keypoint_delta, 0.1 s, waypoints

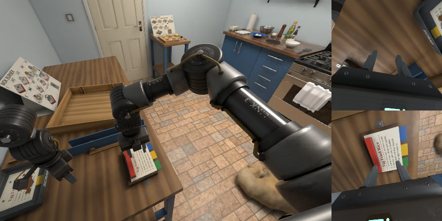R -123 537 322, 0 100 1, 91 0 42, 50. L -372 541 224, 0 100 0, -82 0 57, 52. Base. Camera 658, 0 67 74, 100 0 0

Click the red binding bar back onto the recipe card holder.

R567490517501500498501500498 L500500502496500501505499496
